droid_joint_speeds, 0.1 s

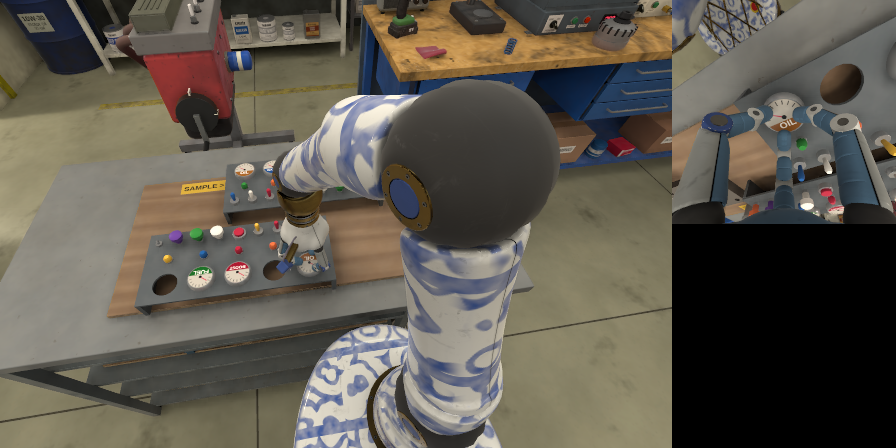R joints -31 10 -6 126 2 44 -9, 370 148 952, -1 0 -100, 84 54 0, 27, tips 0 -23 145, 17 10 145, -18 10 145. Torso joints 526. Base. Camera 13 140 1542, 60 -9 -80, -14 -99 0

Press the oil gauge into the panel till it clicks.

[0.00, 0.01, 0.00, 0.01, 0.00, -0.03, 0.00, 0.75, 0.000, 0.000, 0.000, 0.000, 0.000, 0.000, 0.000, 0.000, 0.000, 0.000, 0.000, 0.000, 0.00]
